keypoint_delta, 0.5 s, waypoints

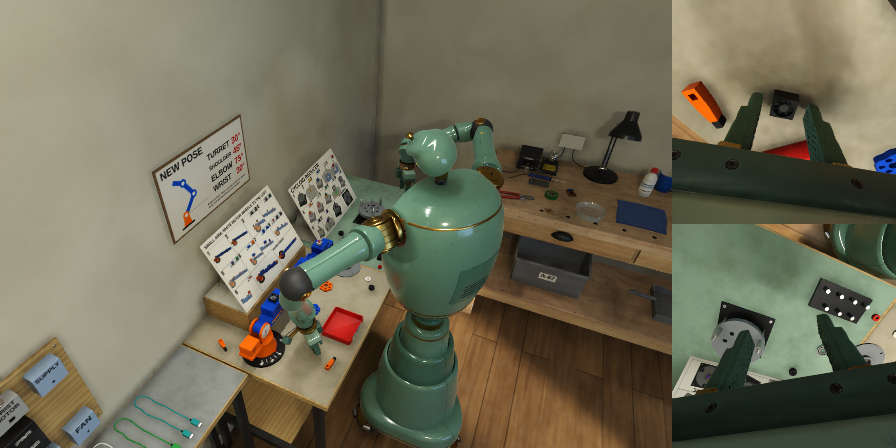R 293 1106 1648, -1 100 0, 14 0 -99, 65. L -87 1331 990, 16 98 7, -42 0 91, 43. Base. Camera 1354, -1 62 79, 100 1 0

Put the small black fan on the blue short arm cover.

R500500500500500500501500500 L500500501517499461484499534 B500500500
